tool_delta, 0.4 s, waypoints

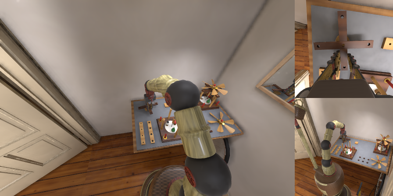R 23 740 573, 0 100 1, 95 0 32, 25. Base. Camera 825, 0 72 69, 100 0 0

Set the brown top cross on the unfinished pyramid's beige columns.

R403544378500499509475 B500500500
